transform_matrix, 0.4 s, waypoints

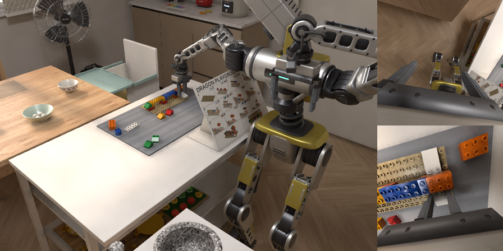R -128 -685 43, 0 0 -100, -100 1 0, 30. L 309 147 446, 0 0 -100, 0 -100 0, 110. Base. Camera 1193 533 924, -64 -57 -52, -66 75 -1
right matrix: -0.015 -1.000 -0.005 -0.128 -1.000 0.015 0.000 -0.685 0.000 0.005 -1.000 0.043; gripper: 0.030
left matrix: 1.000 0.000 0.000 0.309 0.000 -1.000 -0.001 0.147 0.000 0.001 -1.000 0.446; gripper: 0.110
base: 0.000 0.000 0.000

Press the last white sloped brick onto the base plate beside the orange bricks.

right matrix: -0.015 -1.000 -0.004 -0.127 -1.000 0.015 0.001 -0.688 -0.001 0.004 -1.000 0.037; gripper: 0.000
left matrix: 1.000 0.000 0.000 0.308 0.000 -1.000 -0.001 0.147 0.000 0.001 -1.000 0.446
